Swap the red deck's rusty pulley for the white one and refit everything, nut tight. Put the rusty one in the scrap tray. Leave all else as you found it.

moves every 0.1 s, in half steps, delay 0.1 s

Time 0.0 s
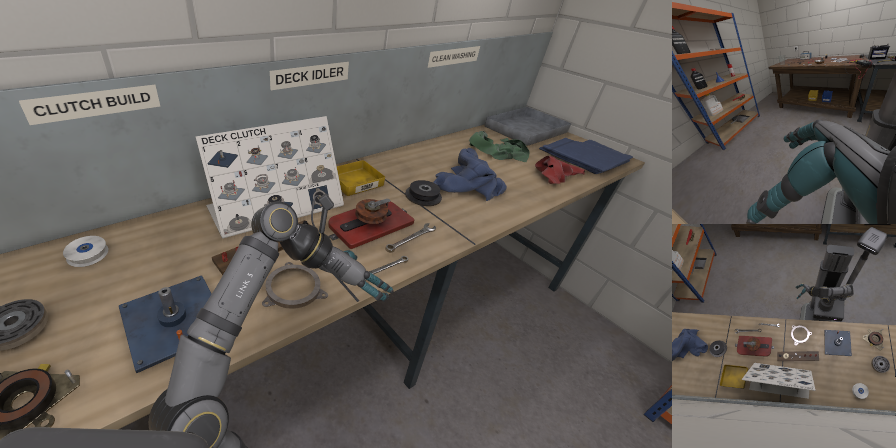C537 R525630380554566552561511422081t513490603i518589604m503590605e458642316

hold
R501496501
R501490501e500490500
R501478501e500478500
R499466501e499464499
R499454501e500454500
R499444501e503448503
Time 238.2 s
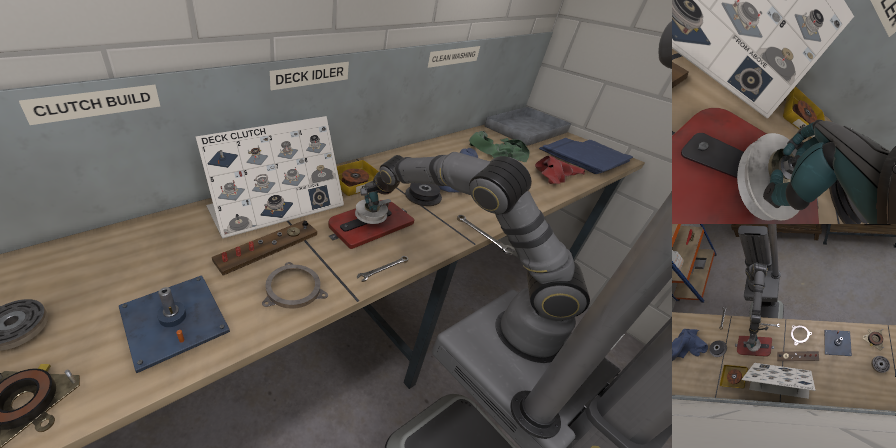C537 R538669492500600500476500597014t514521591i515559592m505537562e586593406

R500500500500502500500
hold
hold
R503500500
Ri499498499
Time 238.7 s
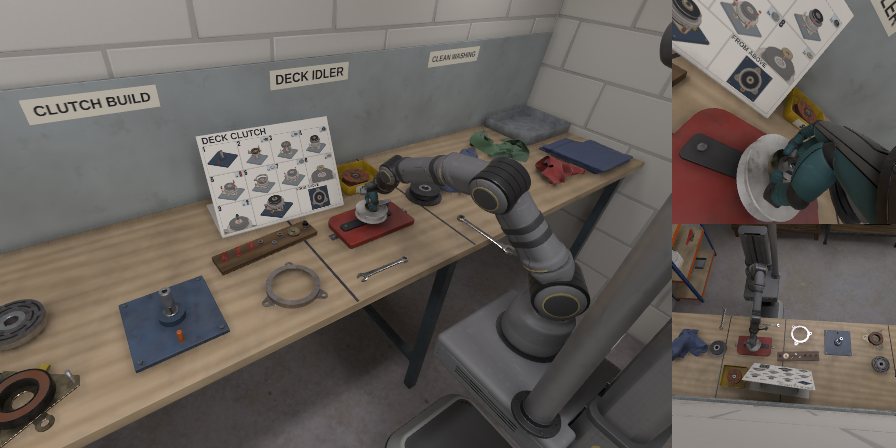C537 R537669492500600500476500597014t514521591i514559592m505537562e585593406

R499496504
R494488506
R496476507
R500464506
R517458509i500500501
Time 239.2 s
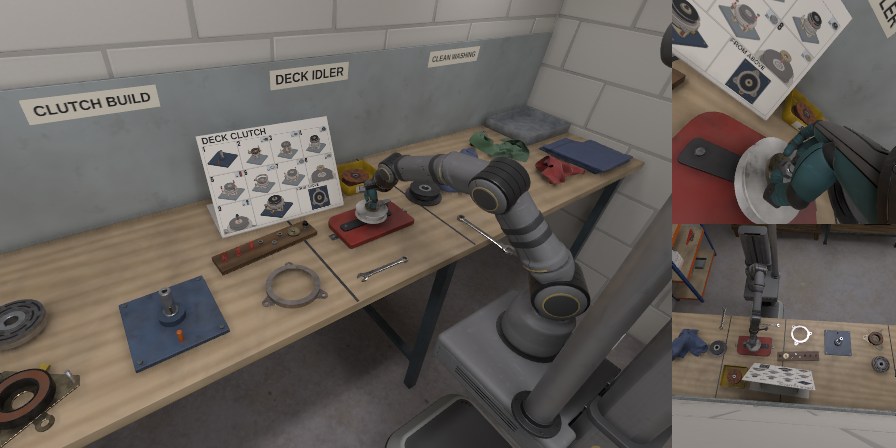C537 R537667493500600500476500597013t514521591i514557591m505537562e585593406

R534460515
R542468518i500501500
R539474518
R528482512t500499500
hold
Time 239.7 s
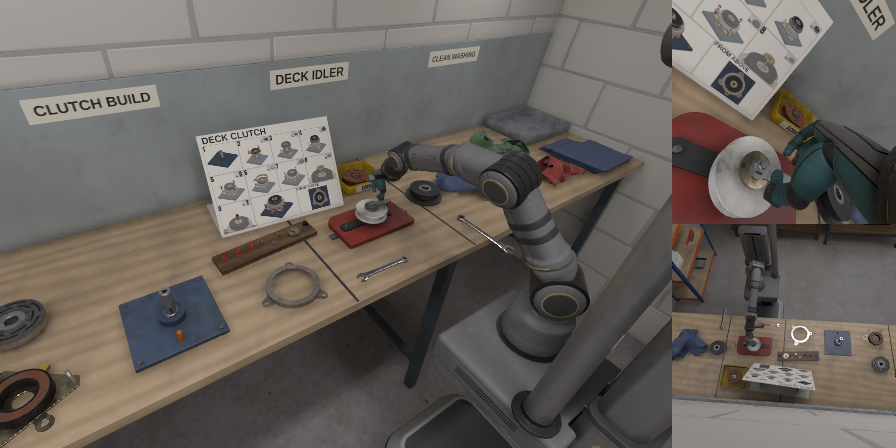C537 R542660495500600500476500597013t514522591i514558591m505537562e590590406

hold
hold
R504514493
R507530485
R507540479500502500500
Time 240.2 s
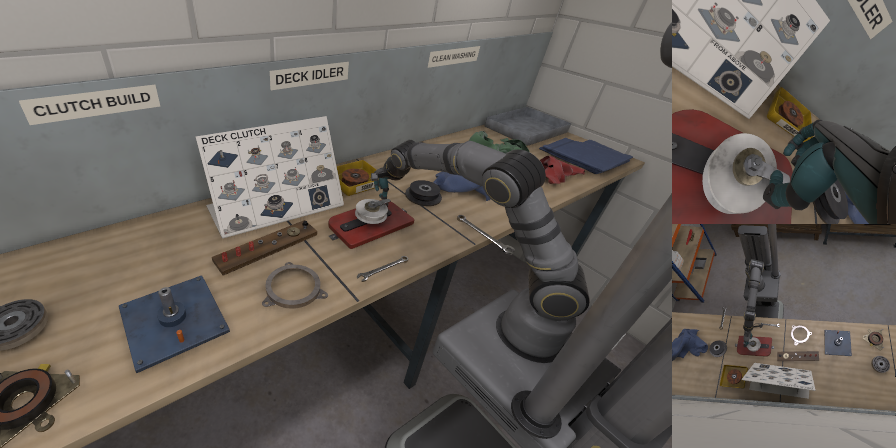C537 R544659496500600500477500597014t514521591i514558591m505537562e591589406

R507542482
R506538489
R503534494
R501522499
hold
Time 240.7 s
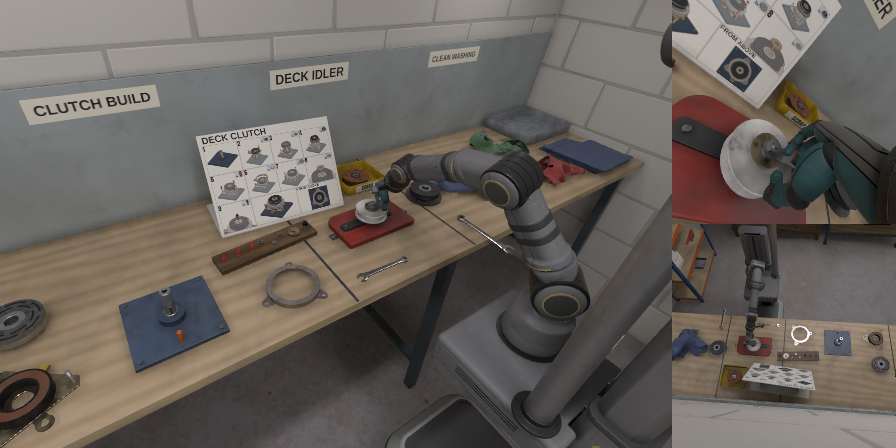C537 R545667493500600500477500597014t514521591i514558591m505537562e590590405

hold
hold
hold
R495500530
R489500552
R491500554
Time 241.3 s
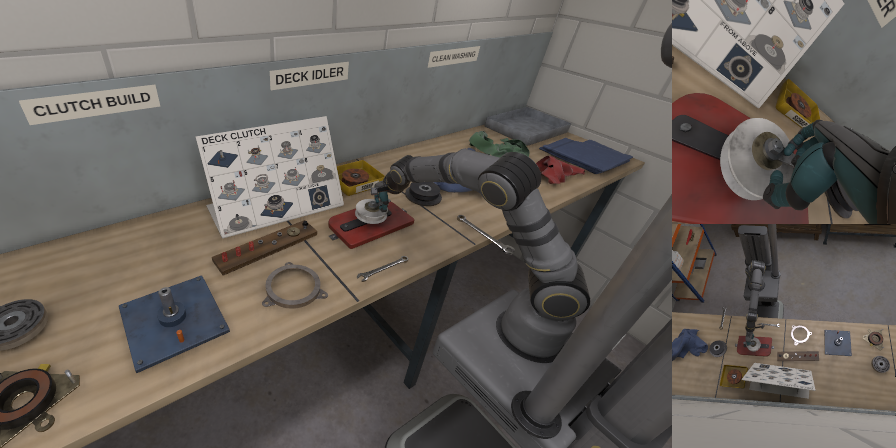C537 R545669493500600500477500597014t514521591i514558591m505537562e589590406

hold
hold
R500498503
hold
hold
R497500500
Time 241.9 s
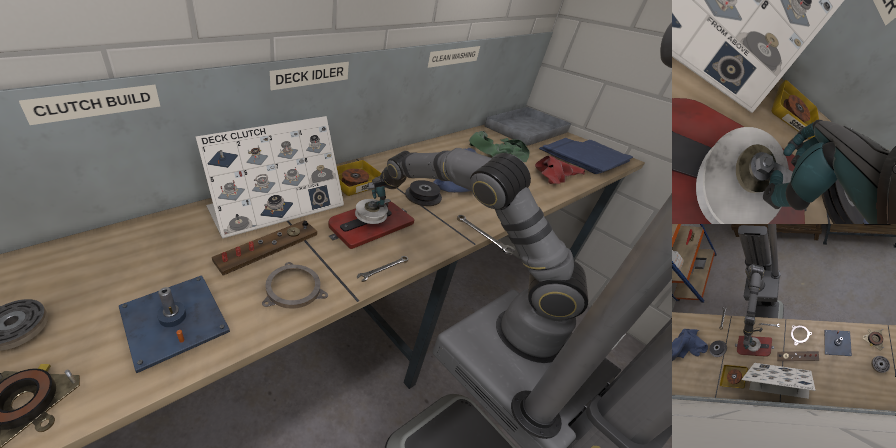C537 R544669500500600500477500597014t514521591i514558591m505537562e587594411

R494500497
R492500494
R490498493
R490498490
R490498490
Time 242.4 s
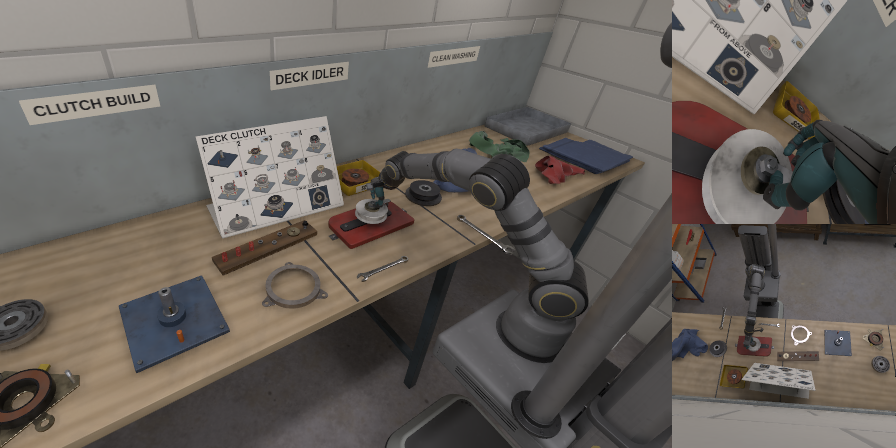C537 R542669499500600500477500597014t514521591i514558591m505537562e587594410

R487500490t501500500
R485500493
R483500494
R482500495t503501499
R480500500t504501499
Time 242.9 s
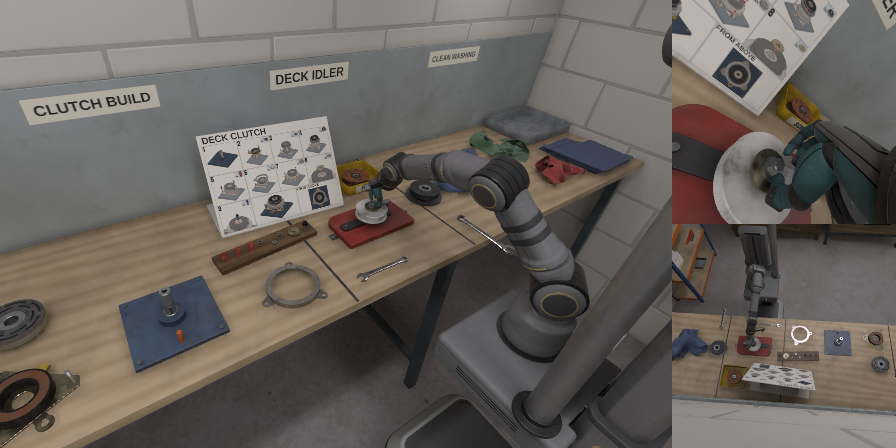C537 R540669497500600500477500597015t511520591i514558591m505537562e586594409

R499500501t505502499
Rt505502499
Rt504503498
Rt502504498
Rt500504498
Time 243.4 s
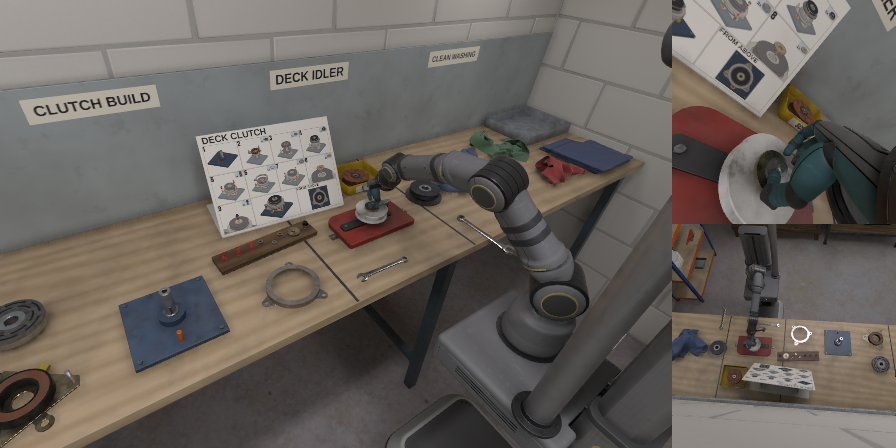C537 R540669497500600500477500597016t517519591i514558591m505537562e586594409

Rt499504499
Rt498504499
R503494503t498505499
R504486499
R509472497t498505498
R513454499t498505498
R520442503
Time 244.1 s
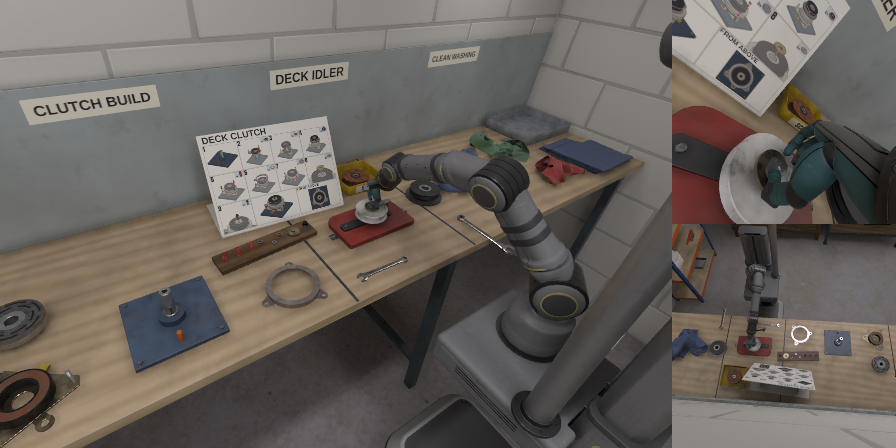C537 R540668496500600500477500597015t516520592i514558591m505537562e586593408

R524452505t499501499
R523466506t500498501
Rt500497501
hold
R503498500
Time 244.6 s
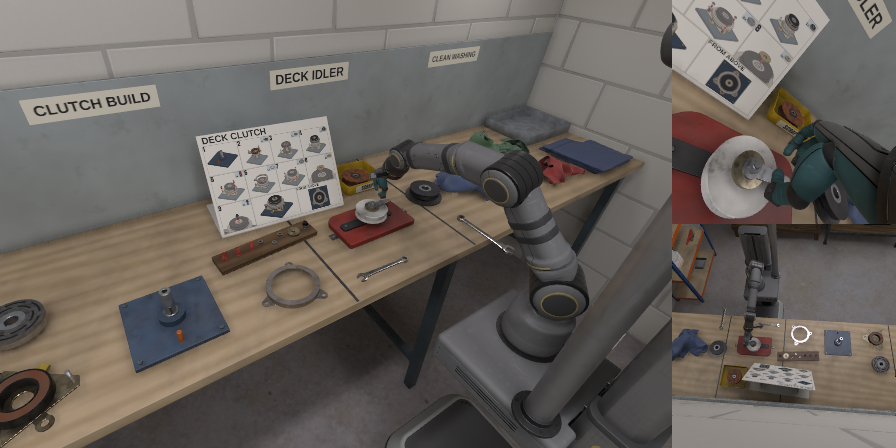C537 R543659497500600500477500597012t514523590i514558591m505537562e591590407

hold
hold
R500514508
R500530514
R500542520
R500542517
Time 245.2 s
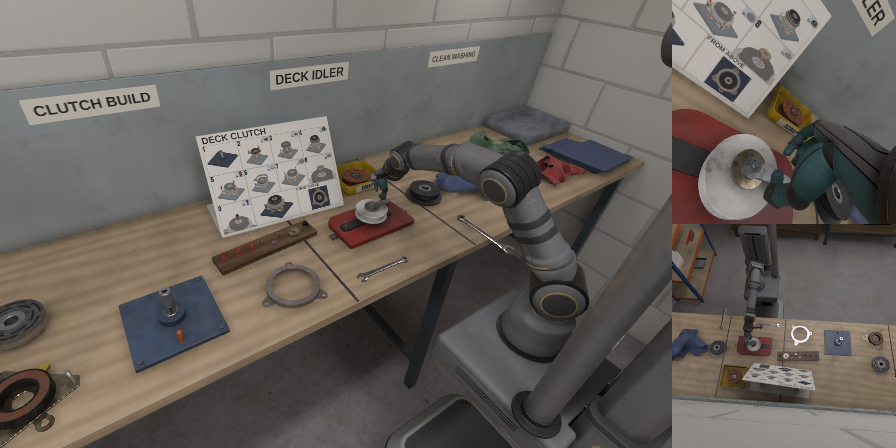C537 R544661498500600500477500597014t514521590i514558591m505537562e590590408

R500538511
R501532504
R501522501
hold
hold
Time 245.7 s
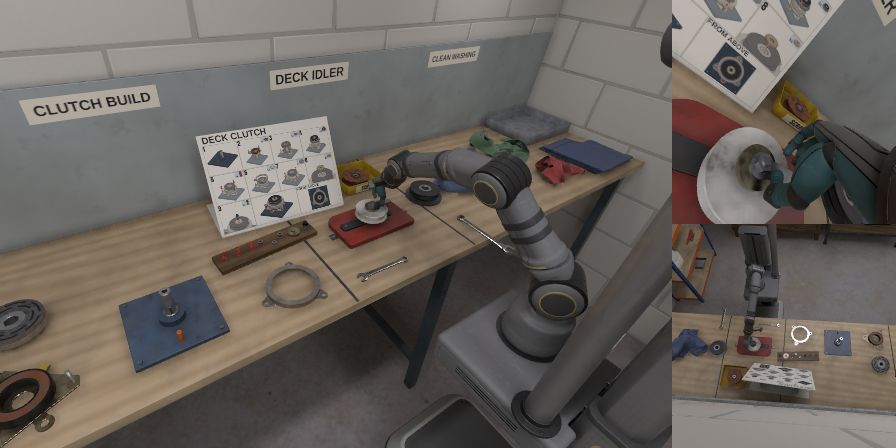C537 R544668500500600500477500597014t514521590i514558591m505537562e588593410

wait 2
R499500499
R494500497
R492500494
R490498493
R490498490
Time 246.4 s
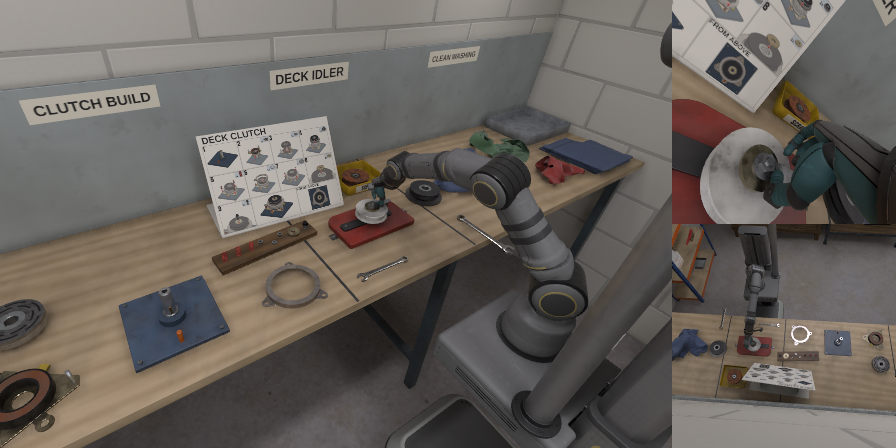C537 R543669499500600500477500597014t514521590i514558591m505537562e587594410

R489498488
R486498491
R485500493t503499500
R482500495
R479500495t505500500
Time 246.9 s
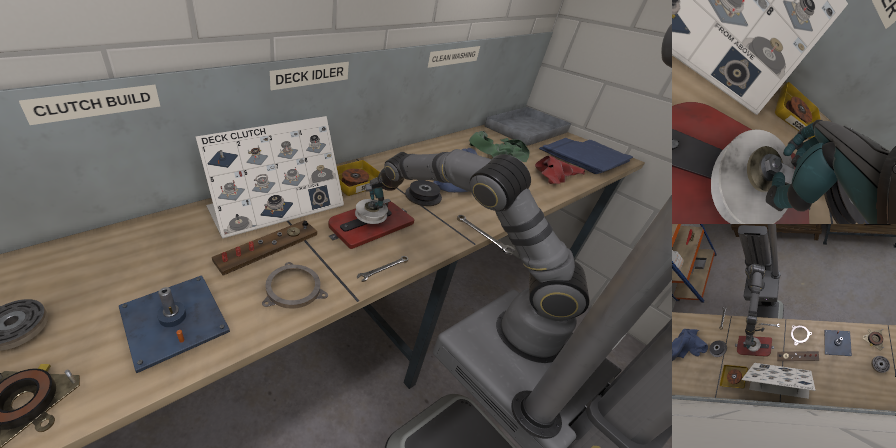C537 R542669497500600500477500597014t511521591i514558591m505537562e587594409

R480500500
R484500504t504502499
R487500507
R487500507t501503499
R486500508
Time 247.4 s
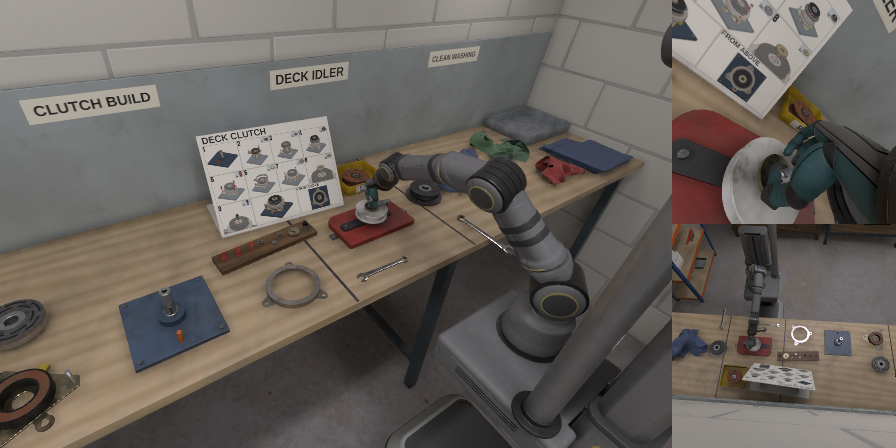C537 R538669497500600500477500597016t516519591i514558591m505537562e585595409

R489500505t499503499
R491500503
Rt498500500
hold
hold
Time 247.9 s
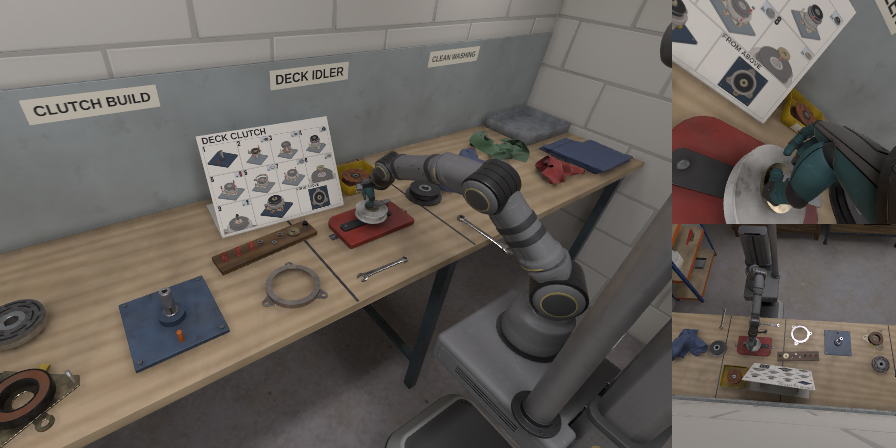C537 R535669498500600500477500597013t516522590i514558591m505537562e584596410

R507500476t499499500
R512500452
R512498452
hold
hold
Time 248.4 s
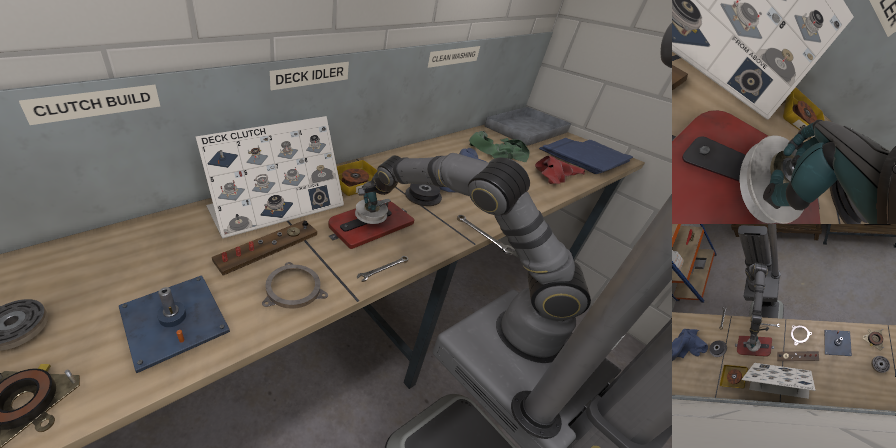C537 R537669491500600500477500597014t514521590i514558591m505537562e585593406

R503500500
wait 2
R503500503
R507500504
R510498507
R513498510
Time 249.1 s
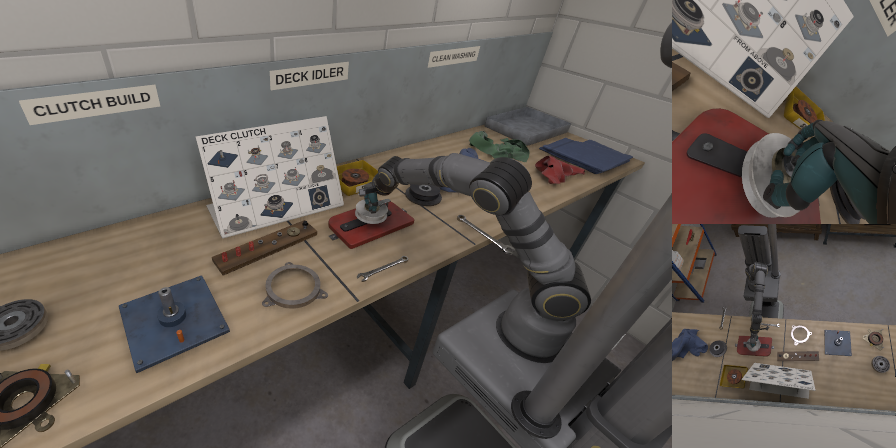C537 R537669491500600500477500597014t514521590i514558591m505537562e585593405

R511498512
R515500513
R517500512
R521500510500500500500
R525498512
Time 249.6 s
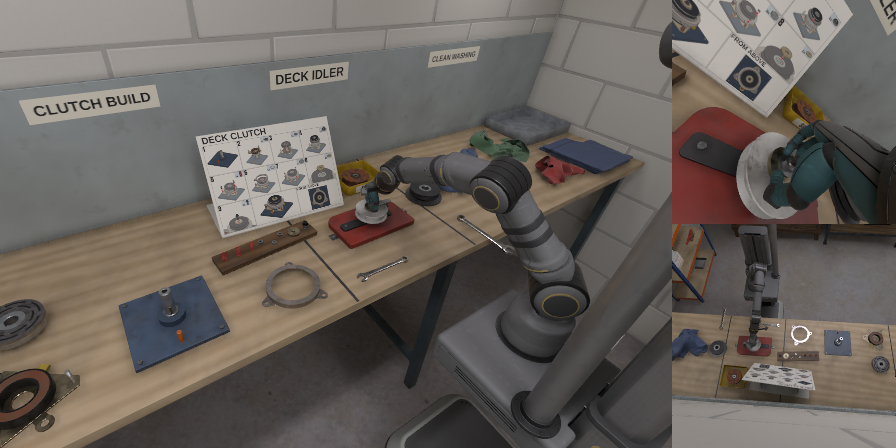C537 R538669492500600500477500597013t514521590i515557591m505537562e586593406

R504498501500500500500i498502501
R501498501500502500500
Ri498502502
Ri498502501
hold
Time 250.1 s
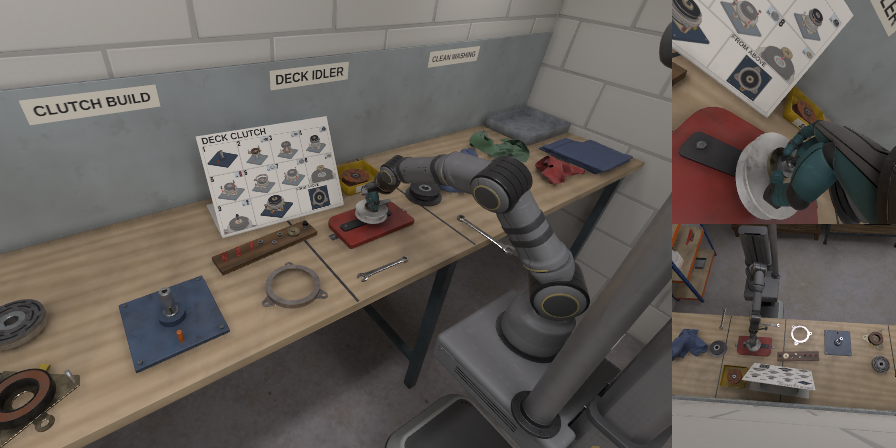C537 R538669493500600500476500597014t514521590i514558592m505537562e586593406

hold
R501500501
hold
R500500503
R497490506
R494480508
